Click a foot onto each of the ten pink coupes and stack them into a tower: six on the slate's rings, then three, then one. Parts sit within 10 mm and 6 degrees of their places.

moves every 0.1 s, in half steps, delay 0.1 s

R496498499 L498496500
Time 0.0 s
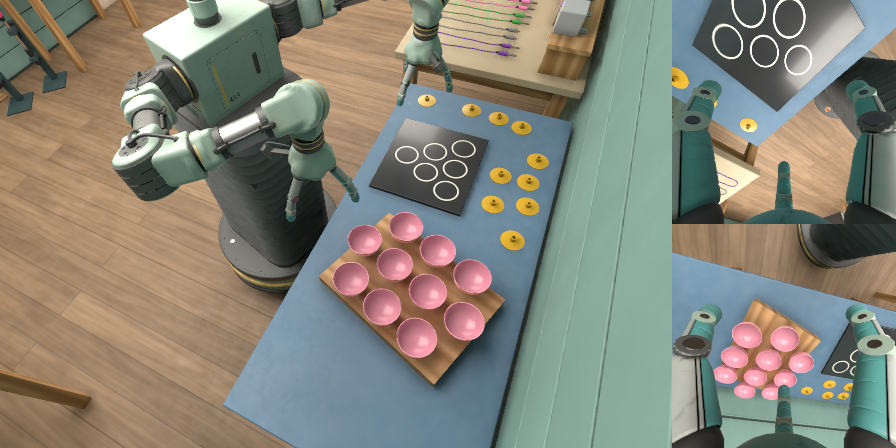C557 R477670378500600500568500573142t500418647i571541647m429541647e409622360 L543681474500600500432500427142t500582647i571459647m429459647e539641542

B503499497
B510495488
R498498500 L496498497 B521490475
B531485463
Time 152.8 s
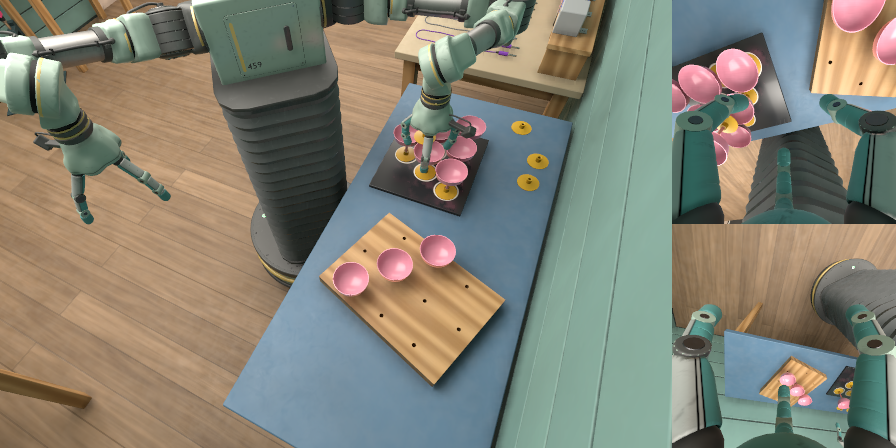C557 R388642363500600500567500575142t500418647i571541647m429541647e332598403 L540678410500600501478501403089t500553647i546474647m454473647e585625463

L446530431500516500500
L429538410500520500500
L419544398498524500500
L416548393498524500500
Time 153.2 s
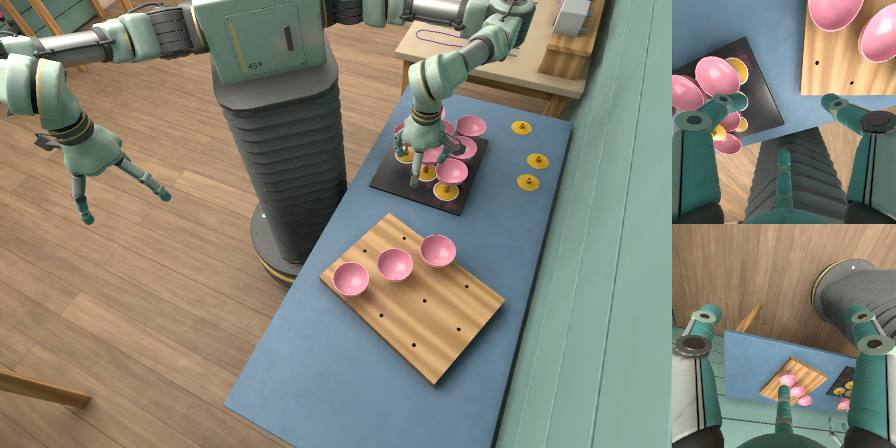C557 R388642363500600500567500575142t500418647i571541647m429541647e332598403 L533682401500600501471501404093t500555647i547473647m453473647e581627452

L416548393498526500500
L418548393498524500500
L417548395498524500500
L417546395498524502500
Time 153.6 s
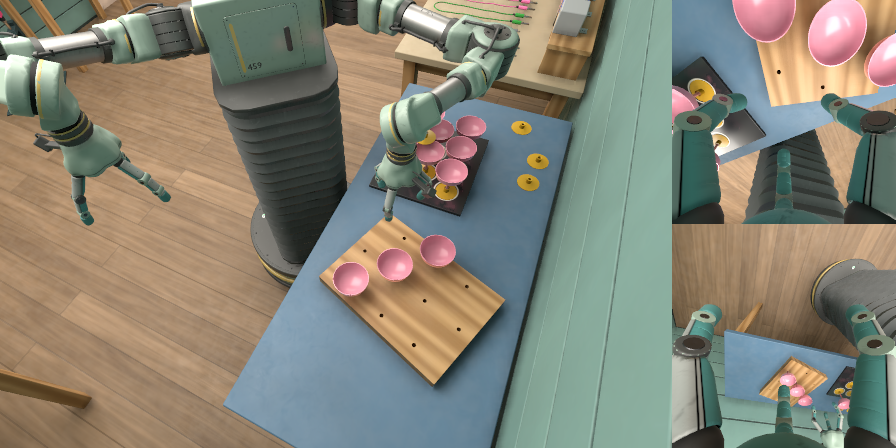C557 R388642363500600500567500575142t500418647i571541647m429541647e332598403 L518691381500600501456501410093t500555647i547473647m453473647e565632429

L416546393498524502500
L418548393498526502500
L418546393498526500500
L421544398498524500500
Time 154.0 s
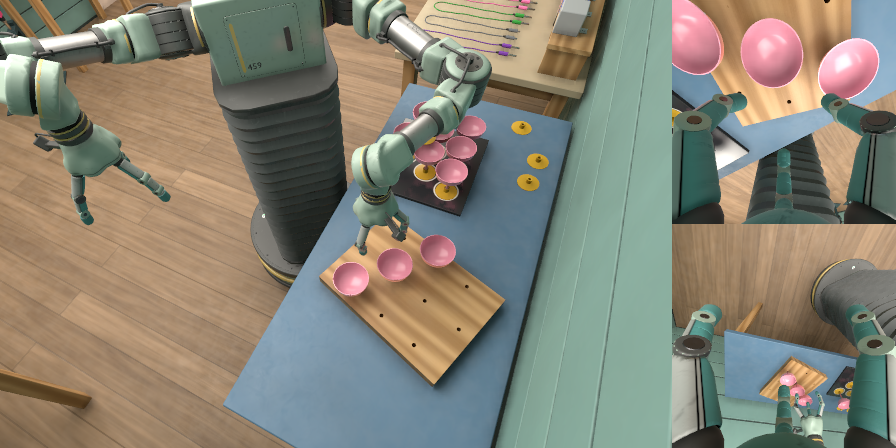C557 R388642363500600500567500575142t500418647i571541647m429541647e332598403 L504699363500600501444501417093t500555647i547473647m453473647e547636414

R501496504 L432536414498520500500
L449528436498516500500
L470516462
L487506481
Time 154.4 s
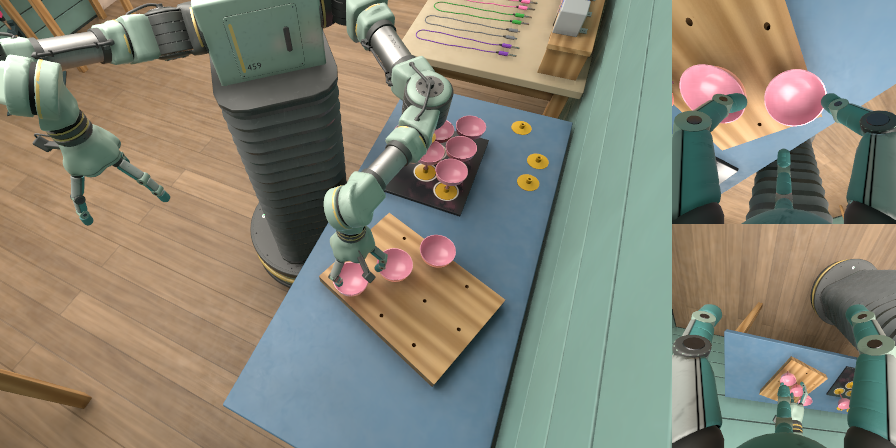C557 R387642363500600500567500575142t500418647i571541647m429541647e332598404 L492706349500600501435501424093t500555647i547473647m453473647e531638406

hold
L502498500
hold
hold
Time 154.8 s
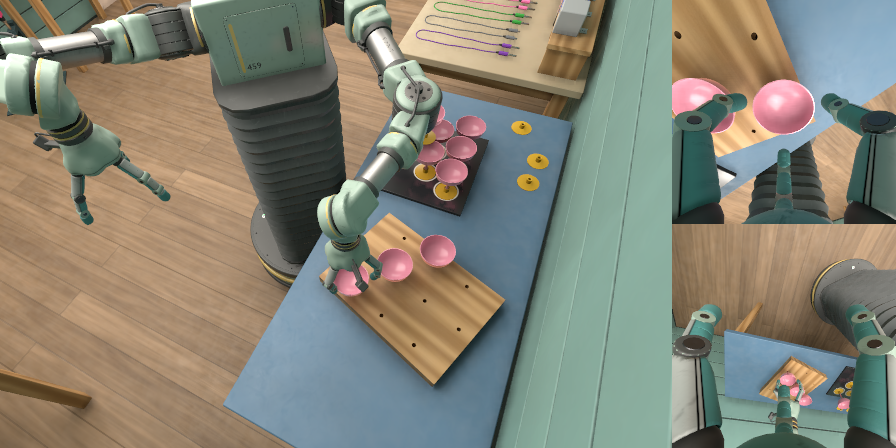C557 R388642363500600500567500575142t500418647i571541647m429541647e332598404 L492707347500600500434500425093t500555647i547473647m453473647e530638406

hold
L502514502
L502530500
L504544501
L502542500
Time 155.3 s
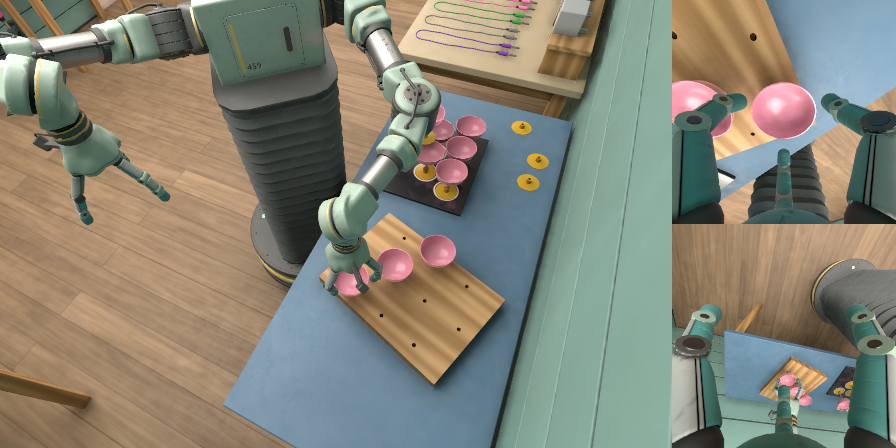C557 R388642363500600500567500575142t500418647i571541647m429541647e332598404 L492711346500600500434500425093t500555647i547473647m453473647e529641406

L502530502
hold
hold
Lt500495500i497502500m503502500
